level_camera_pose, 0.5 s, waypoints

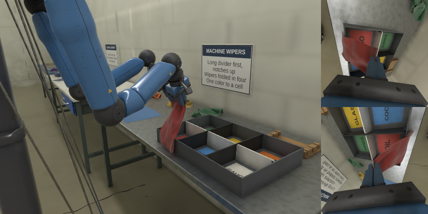R 86 281 1005, 22 84 50, -75 47 -46, 6. L 43 282 1072, 48 87 10, 76 -47 46, 3. Base. Camera 512, -1 29 96, 100 5 0
R521570501522584550425547454006 L511570518548587510576453546003 B500500500

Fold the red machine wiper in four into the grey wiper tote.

R529579506517586547422541453000 L518579523543590508578459548000
